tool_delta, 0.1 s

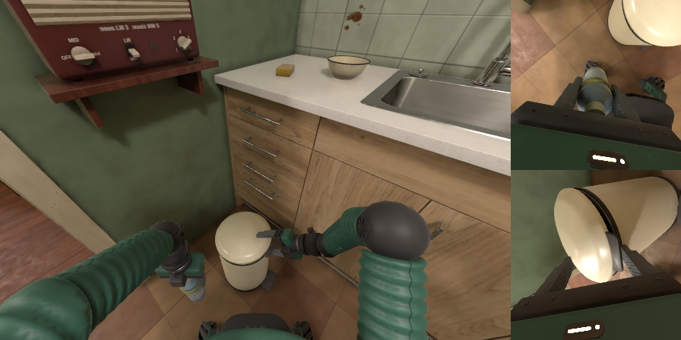R 44 721 366, -71 62 33, 53 78 -34, 88. L -191 624 197, 0 100 0, 100 0 0, 52. Base. Head 0 41. Camera 1119, 0 66 75, 100 0 0

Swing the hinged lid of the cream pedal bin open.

R498469482498499500499 L500500499500500500496 B500500500 E501500
